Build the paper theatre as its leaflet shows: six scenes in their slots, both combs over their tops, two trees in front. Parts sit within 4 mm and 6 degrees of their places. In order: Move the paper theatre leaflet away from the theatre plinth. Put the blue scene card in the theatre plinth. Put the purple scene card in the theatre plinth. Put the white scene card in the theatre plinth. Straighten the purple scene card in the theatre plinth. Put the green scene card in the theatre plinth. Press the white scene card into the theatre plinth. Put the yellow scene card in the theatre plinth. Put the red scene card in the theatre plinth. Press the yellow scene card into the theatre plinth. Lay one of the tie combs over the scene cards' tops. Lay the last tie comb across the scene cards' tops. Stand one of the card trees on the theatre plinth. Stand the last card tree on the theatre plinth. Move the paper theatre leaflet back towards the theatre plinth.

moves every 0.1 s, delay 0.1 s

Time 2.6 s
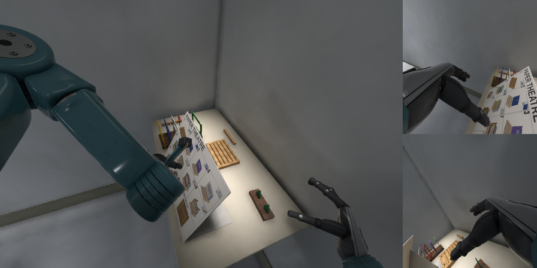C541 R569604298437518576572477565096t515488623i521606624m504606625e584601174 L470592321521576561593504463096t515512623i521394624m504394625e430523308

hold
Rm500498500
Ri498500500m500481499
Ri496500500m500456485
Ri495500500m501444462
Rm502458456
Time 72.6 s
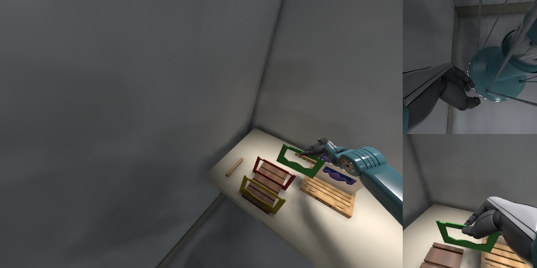C541 R610622354462581545575498566000t515538625i517552626m506543566e616589245 L439707223520575437475442423026t515474624i522433625m504433625e399598202

R549496471498502498500
R548496472498501498500
R547497473497501497500e518474478
R544499476497502497500
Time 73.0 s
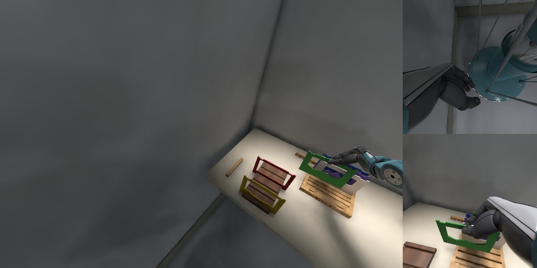C541 R631621342465583544576498564000t515538625i517552626m506544565e625580233 L439707223520575437475442423026t515474624i522433625m504433625e398598202

R529506487
R514513498
R504512503
hold
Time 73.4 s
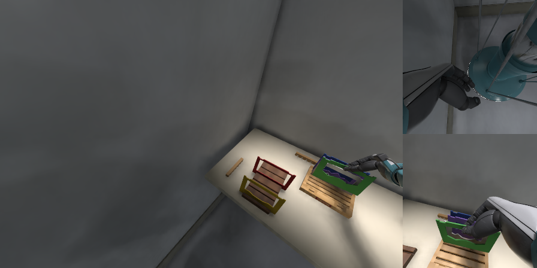C541 R642624338468585542577498563000t515538625i517552626m506544565e628575229 L439707223520575437475442423026t515474625i522433625m504433625e398598201

hold
hold
hold
hold
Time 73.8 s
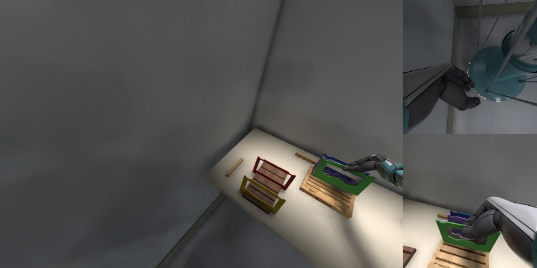C541 R642625338468585542577498563000t515538625i517552626m506544565e627576230 L439707223520575437475442423026t515474624i522433625m504433625e399598201

hold
R500505500
R500510501499501500500
R499512501
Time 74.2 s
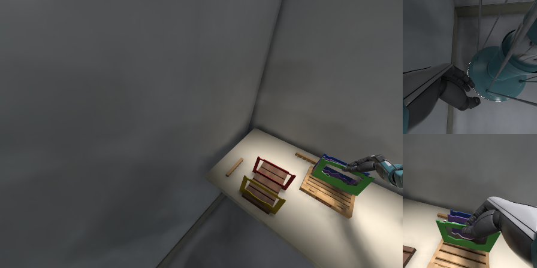C541 R642626338468585542577498563000t515538625i517552626m506544565e627577230 L439707223520575437475442423026t515474625i522433625m504433625e399598201

R499509501
R499508501501500501500
R499508501502500502500
R501508498503500504500
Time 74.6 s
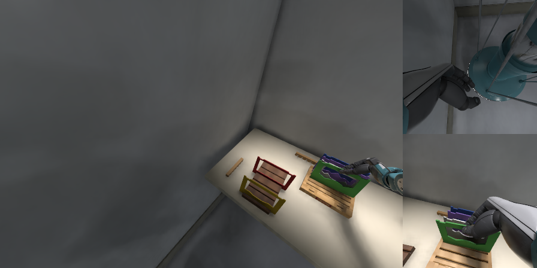C541 R641630338467584543578499563000t515538625i517552626m506544565e626579231 L439707223520575437475442423026t515474625i522433625m504433625e399598201

R504508496504500505500
R505507495504500504500
R504507496503500503500
hold
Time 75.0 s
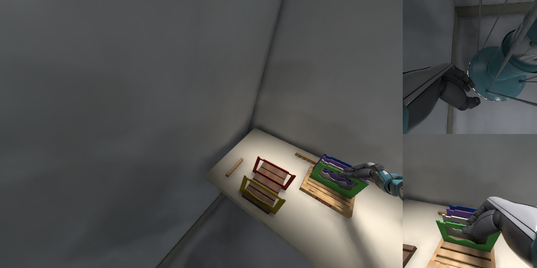C541 R642633337462580547578500563000t515538625i517552626m506544565e626580230 L439707223520575437475442423026t515474625i522433625m504433625e398598201

R501502499
hold
R500500500
Rt501506498i501495498
Rt500502499i500498499
Rt500499500i500501500
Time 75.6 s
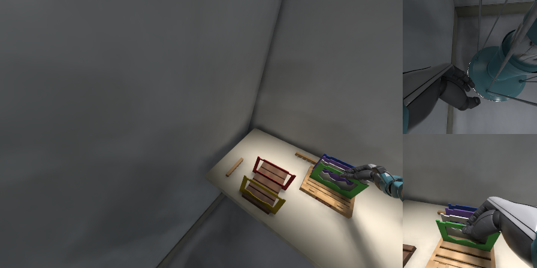C541 R643634337462579547578500563000t515538625i517552626m506544565e626580230 L439707223520575437475442423026t515474624i522433625m504433625e399598201

Rt500498500i500501500
Rt500498500i500502500
Rt500498500i500502500
Rt500495500i499507500m500500501
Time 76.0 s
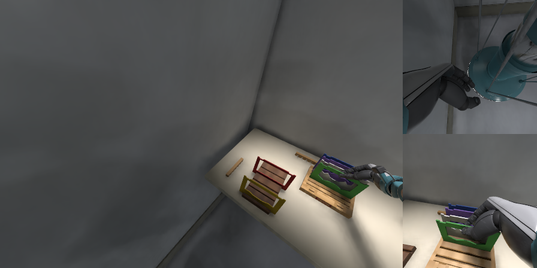C541 R643634337462579547578500563000t515536625i516554626m506544565e626580230 L439707223520575437475442423026t515474625i522433625m504433625e399598201

Rt501492500i499510500m500501503
Rt501494500m500501504
Rm500501504
Ri499505500m500498505
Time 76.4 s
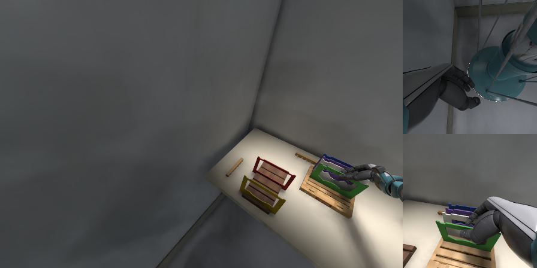C541 R643634337462579547578500563009t515529625i516560625m507545568e626580230 L439707223520575437475442423026t515474624i522433625m504433625e399598202

Ri499505501m500498505
Ri499506501
hold
Ri499506501m500500501
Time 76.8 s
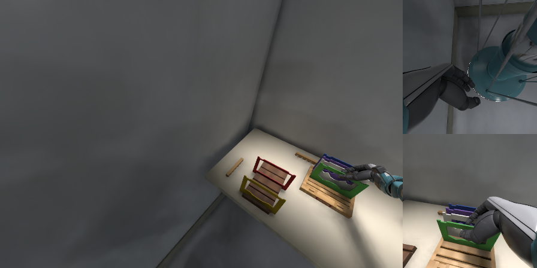C541 R643634337462579547578500563009t515529625i516562625m507543574e626580230 L439707223520575437475442423026t515474624i522433625m504433625e399598202

hold
R500499500i499506501
R500495499i498507501
R499489499
R496481499i499504500
R489477498i500500499
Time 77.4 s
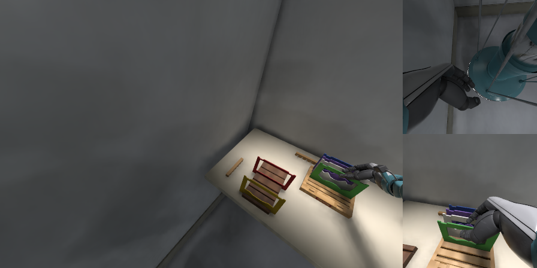C541 R642630336462579547578500563012t515529625i514568626m507543574e627578228 L439707223520575437475442423026t515474625i522433625m504433625e398598201

R473484495i501497499
R457494492500499499500i501496500
R448499492
R447500492500498499500t500501500i500498500
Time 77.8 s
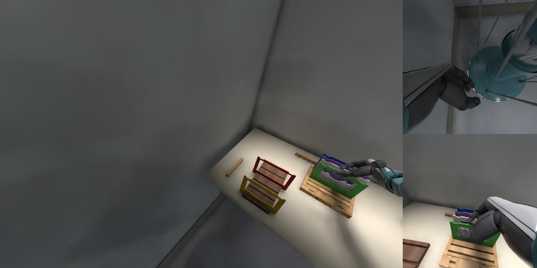C541 R632625334462580547578500563011t515529625i515566625m507543574e628577224 L439707223520575437475442423026t515474624i522433625m504433625e398598201

R448501491
R448501491499499499500
R448500491499499499500e490517501
R448500491
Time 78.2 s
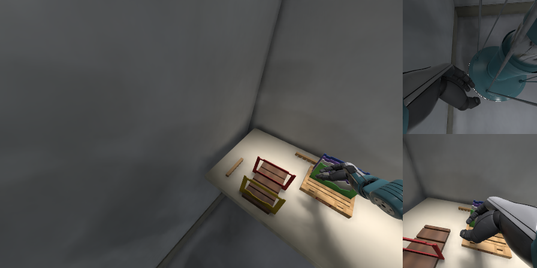C541 R610625331463581546577498564009t516529625i515564625m507543574e624584221 L439707223520575437475442423026t515474624i522433625m504433625e398598202

R448500491499498500500
R448501491499498500500
R448500492499498499500
R448500492e477524512
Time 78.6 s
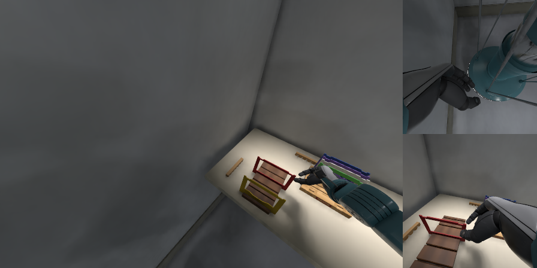C541 R587625327463581545576498565009t516530625i515564625m507543574e618593223 L439707223520575437475442423026t515474624i522433625m504433625e398598201

R448500492500499499500e475523513
R450501492500499499500e473522512
R459506493499499499500
R472510495
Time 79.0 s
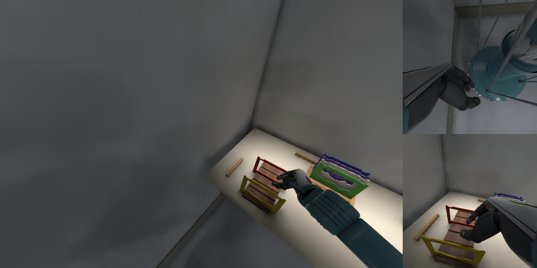C541 R563625323464582544575497566009t516530625i515564625m507543574e605605229 L439707223520575437475442423026t515474625i522433625m504433625e399598202

R486509497
R496504499500499500500
hold
hold
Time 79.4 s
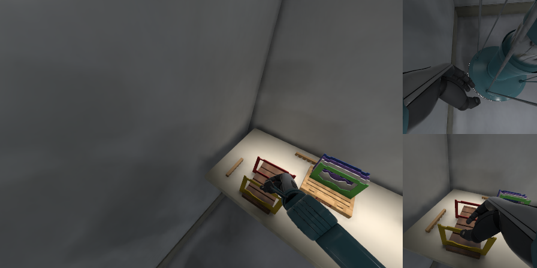C541 R558628322464583543574497567009t516530625i515564625m507543574e602607229 L439707223520575437475442423026t515474625i522433625m504433625e399598202

hold
R500507500t499505500i500495500
R500514500500499501500
R500515500t500505500i501495500
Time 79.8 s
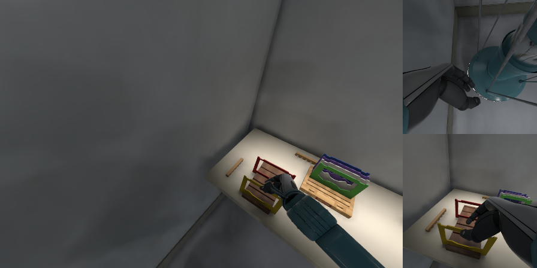C541 R558630322464583543574497567006t515532625i515562626m507543574e602607228 L439707223520575437475442423026t515474624i522433625m504433625e399598202

R501510500t500505500i500495500
R500505500t500505500i500495500
Rt500505500i500495500
Rt500505500i501494500
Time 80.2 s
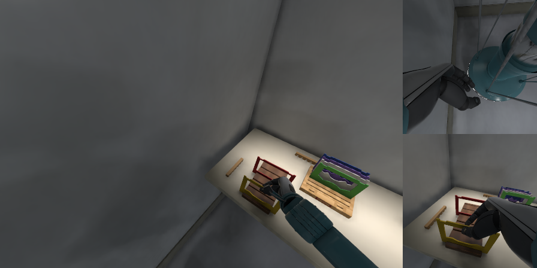C541 R558634322463582543573498568000t515538625i516556626m507543574e602607226 L439707223520575437475442423026t515474624i522433625m504433625e399598202

Rt500502499i500497499
Rt500505498i501494498m500500499
Rt501507497i502493496m500500497
Rt501510497i501495498
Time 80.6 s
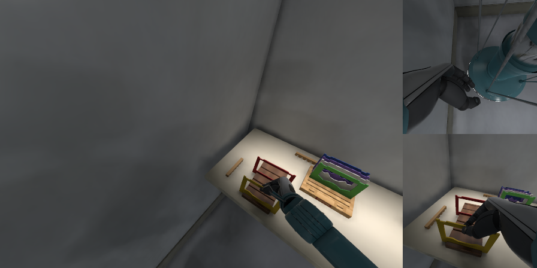C541 R558634322463582543573498568000t515538625i517552626m507543574e602607226 L439707223520575437475442423026t515474624i522433625m504433625e399598202

R500499500t501511497i501494498m500500497
R500492500i501492498m500500497
R502483500t501507498m500500497
R511477498
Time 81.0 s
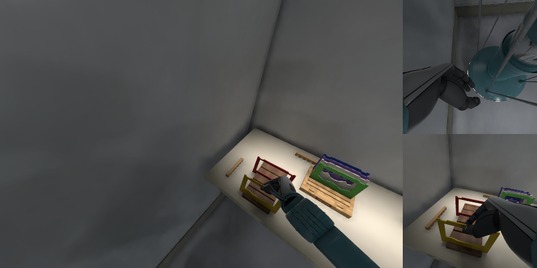C541 R558631322463582543573498568000t515541624i516554626m507543569e602607227 L439707223520575437475442423026t515474624i522433625m504433625e399598202

R523477495t501508498i501491497m500500497e522484498
R537486492e532475487
R548496491e536468477
R553501490m500501498e535463472
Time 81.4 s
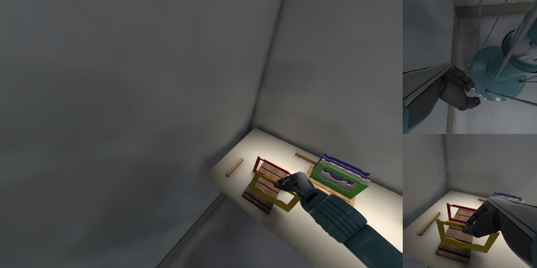C541 R570624319463582543573498568000t515540625i516553626m507543566e610601225 L439707223520575437475442423026t515474625i522433625m504433625e399598201

R553502489e532459473
R553502489
R553501491
R553500496499501499500
